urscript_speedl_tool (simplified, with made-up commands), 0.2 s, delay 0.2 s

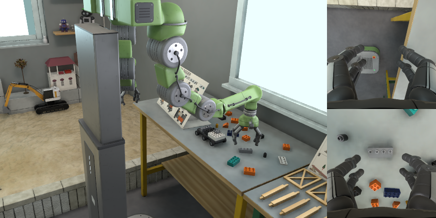R 426 745 1318, 0 100 0, -100 0 8, 87, tips 18 -52 146, 18 51 146, -18 51 147, -18 -51 147. L -206 720 1763, 0 100 0, 86 0 51, 72, tips 18 44 147, 18 -44 146, -18 -43 147, -18 43 147. Base. Camera 798, 1 40 92, 100 -2 0

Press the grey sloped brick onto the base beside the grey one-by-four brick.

right: speedl(in_tool([0.000, 0.001, 0.025, 0.01, 0.00, 0.04]), a=5)
right: rq_move(80)
right: set_thumb([0.000, 0.000, 0.000])
right: set_index([0.000, 0.000, 0.000])
right: set_middle([0.000, 0.000, 0.000])
right: set_ring([0.000, 0.000, 0.000])
left: speedl(in_tool([0.000, 0.000, 0.000, -0.01, 0.00, 0.00]), a=5)
left: rq_move(110)
left: set_thumb([0.000, 0.000, 0.000])
left: set_index([0.000, 0.000, 0.000])
left: set_middle([0.000, 0.000, 0.000])
left: set_ring([0.000, 0.000, 0.000])
set_base([-0.002, 0.000, 0.00])
